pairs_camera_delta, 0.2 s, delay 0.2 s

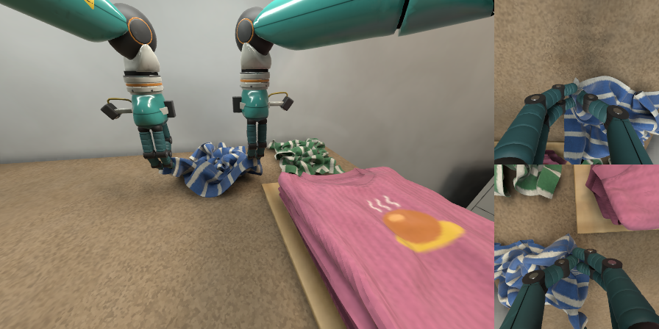R 17 -28 409, 1 87 49, 15 48 -86, 0, tips 0 -7 144, 12 2 147, -12 7 144. L -188 -6 381, 0 87 49, -15 -48 86, 0, tips 0 7 145, 12 -7 146, -12 -6 146. Base. Head -9 29. Camera 1073, 0 -88 -48

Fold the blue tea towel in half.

R: position x=-3 y=-10 z=-31 rotation rx=-0.2 ry=+0.0 rz=+0.1 thumb thumb_x=+0 thumb_y=+12 thumb_z=-6 index index_x=+0 index_y=-13 index_z=-6 middle middle_x=+0 middle_y=-3 middle_z=-1 | L: position x=-19 y=-10 z=-30 rotation rx=-0.3 ry=+0.2 rz=+0.0 thumb thumb_x=+0 thumb_y=-15 thumb_z=-8 index index_x=+0 index_y=+11 index_z=-4 middle middle_x=+0 middle_y=+12 middle_z=-5 | base forward=+0 left=+0 turn_left=+0.0
